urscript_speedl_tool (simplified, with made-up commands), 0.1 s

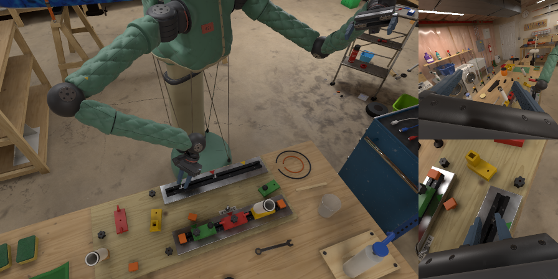R -129 1040 619, -31 85 -43, -81 0 59, 30. L 512 442 823, -53 7 -84, -75 42 51, 110. Base. Camera 1124, -1 76 64, 100 1 0

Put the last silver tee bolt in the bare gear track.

right: speedl(in_tool([0.006, -0.129, -0.035, 0.34, -0.01, -0.54]), a=5)
right: rq_move(186)
left: speedl(in_tool([0.000, 0.000, 0.000, 0.00, 0.00, 0.00]), a=5)
left: rq_move(0)
set_base([0.000, 0.000, 0.00])
